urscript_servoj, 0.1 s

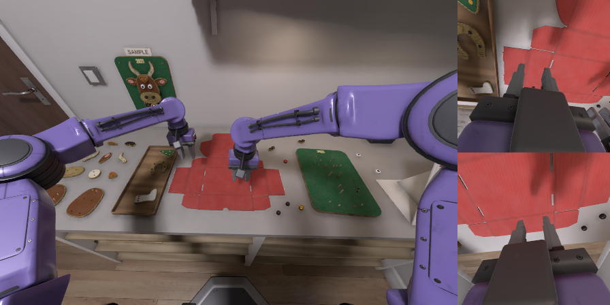R joints 146 1 34 101 -6 -61 59, 467 -44 97, 0 4 -100, -1 -100 -4, 35. L joints 112 33 64 80 -37 -96 69, 579 172 97, -2 -6 -100, -1 -100 6, 35. Torso joints 644. Base. Head 0 45. Camera 131 0 562, 71 0 -71, 0 -100 0
servoj([2.5442, 0.0249, 0.5873, 1.7559, -0.1033, -1.0581, 1.0260]) # right
rq_move(160) # right
servoj([1.9626, 0.5719, 1.1224, 1.3892, -0.6466, -1.6668, 1.1956]) # left
rq_move(160) # left
set_torso([0.644])
set_base([0.000, 0.000, 0.0000])
set_head([0.0002, 0.7863])

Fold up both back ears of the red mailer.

servoj([2.4453, 0.1045, 0.5293, 1.6393, -0.1529, -1.0945, 0.9460]) # right
servoj([1.8691, 0.5063, 1.1582, 1.2345, -0.6758, -1.6460, 1.1114]) # left
set_base([0.000, 0.000, -0.0005])
